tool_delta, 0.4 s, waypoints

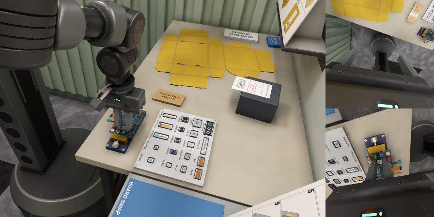R -89 493 501, 0 100 0, -96 0 29, 17. L -88 222 885, 0 100 0, -21 0 -98, 110. Base. Camera 530, 2 65 76, 100 -4 0

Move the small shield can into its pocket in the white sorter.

R500500500500500500488 L500500500 B500500500
